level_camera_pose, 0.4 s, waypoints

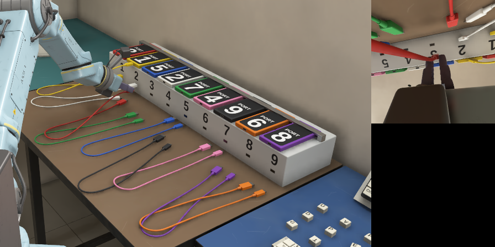R -128 613 1342, 64 53 55, -66 1 75, 11. Base. Camera 679, 3 47 88, 100 -6 0
R468653586564553555434501575011 B500500500

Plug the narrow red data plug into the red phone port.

R474644594568553551440501580000
